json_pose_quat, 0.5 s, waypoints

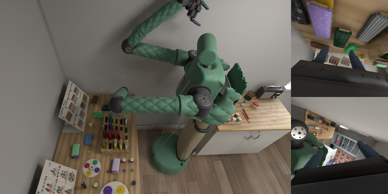R 114 -292 964, -82 -23 -52, -30 -60 74, 110. L 765 -92 101, 58 11 -81, -18 98 0, 64. Base. Camera 485 950 1462, -3 -65 -76, -99 -7 10
{"right": {"position": [0.114, -0.292, 0.964], "rotation": [0.299, 0.807, -0.331, -0.388], "gripper": 0.110}, "left": {"position": [0.765, -0.092, 0.101], "rotation": [0.309, -0.085, 0.947, 0.029], "gripper": 0.064}, "base": [0.000, 0.000, 0.000]}

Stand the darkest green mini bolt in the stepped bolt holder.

{"right": {"position": [0.113, -0.291, 0.965], "rotation": [0.299, 0.806, -0.331, -0.388]}, "left": {"position": [0.763, -0.088, 0.041], "rotation": [0.308, -0.084, 0.947, 0.027]}}
